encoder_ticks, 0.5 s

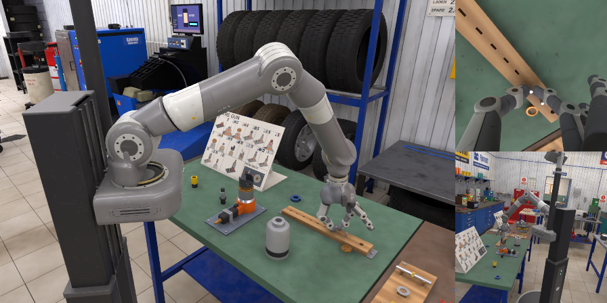R joints 3 60 20 87 -44 39 27, 677 114 48, 9 0 -100, 100 -4 9, 2, tips 0 -14 175, 30 108 169, 0 11 178, -30 107 170. Torso joints 919. Base. Camera 229 -784 752, 8 91 -40, 100 -9 -2
2085,2734,2277,3043,1544,2491,2357,2,0,-14,175,30,108,169,0,11,178,-30,107,170,919,0,0,2048

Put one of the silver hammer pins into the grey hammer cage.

2099,2706,2297,3055,1536,2517,2349,0,0,-4,171,30,98,175,0,-5,170,-30,97,175,919,0,0,2048
